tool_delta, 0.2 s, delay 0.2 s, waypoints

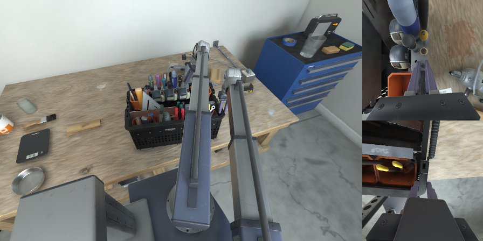R 236 695 626, 0 100 0, 99 0 16, 21. L 32 676 867, -38 92 -9, -24 -1 97, 9. Camera 934, 0 78 62, 100 0 0

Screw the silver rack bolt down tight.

R501500500501501500497 L500500500470500574498
